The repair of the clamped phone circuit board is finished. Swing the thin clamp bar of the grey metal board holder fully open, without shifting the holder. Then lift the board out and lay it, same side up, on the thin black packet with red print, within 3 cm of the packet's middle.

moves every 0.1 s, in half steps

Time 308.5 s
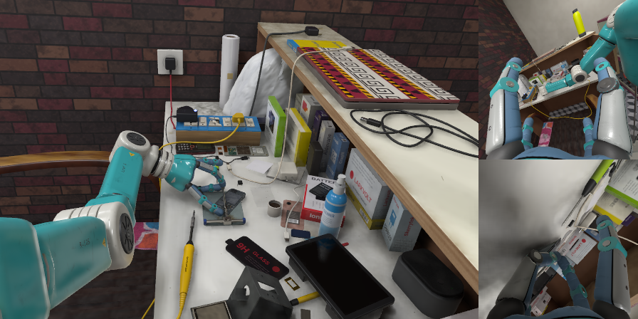C531 R499622433589544513546413484000t500496620i576500622m500506622r421500620e457593354 L360546351597507522523471407126t500573623i573500623m500427623r427500623e261589309

R504536500531504498500
R504536500532504500500
R504536502532504500500
R502536502534504502500
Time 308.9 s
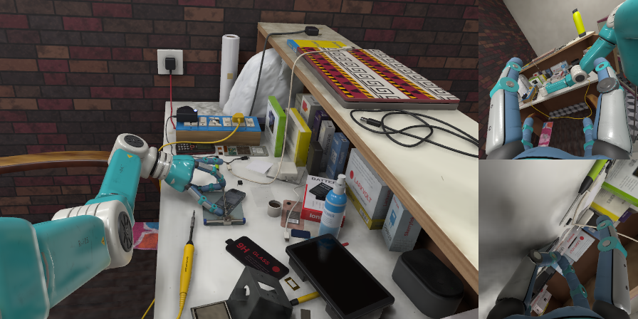C531 R499622433591540513542411481000t500496620i576500622m500507622r420500620e457592355 L360546351597507522523471407126t500573623i573500623m500427623r427500623e261589309

R502536502536502502500
R502536502536502502500
R502536502536504504500
R501536504538504505500
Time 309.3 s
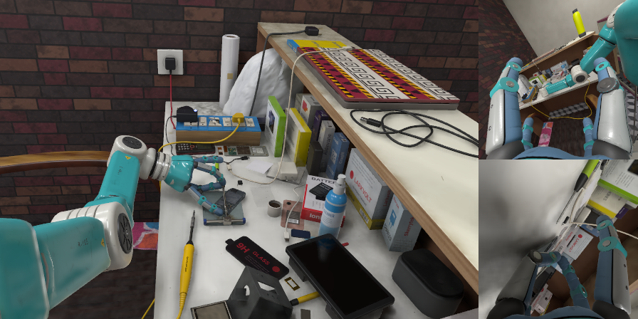C531 R499621433592538514540411477000t500496620i576500622m500507622r420500620e457593354 L360546351597507522523471407126t500573623i573500623m500427623r427500623e261589309

R501538504
hold
hold
R502538502533502508500
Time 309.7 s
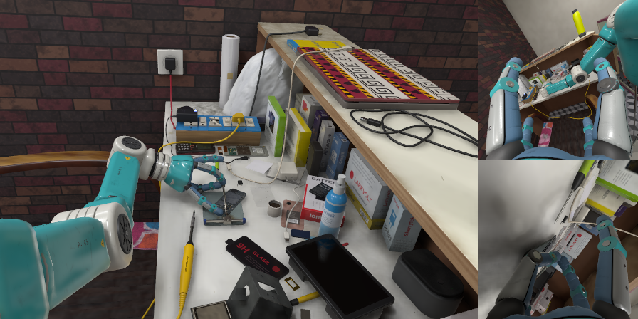C531 R499621433592537515539411475000t500496620i576500622m500507622r420500620e457593354 L360546350597507522523471407126t500573623i573500623m500427623r427500623e261589309

R502536502537502511500
R502534502539500511500
R502534502537500511500
R502534500537502511500
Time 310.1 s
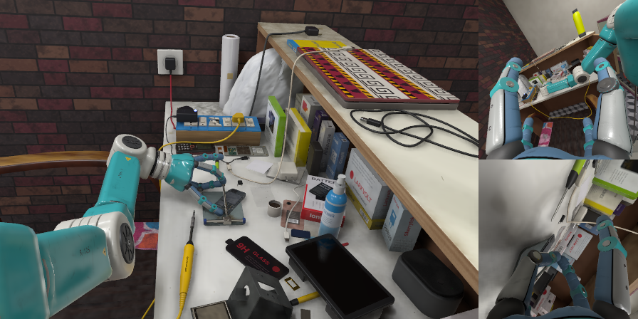C531 R499620433591538517542414471000t500496620i576500622m500507622r420500619e458596352 L360546350597507522523471407126t500573623i573500623m500427623r427500623e261589309

R502534500537502511500
R502534500535500510500
R502536500535500512500
R502536500
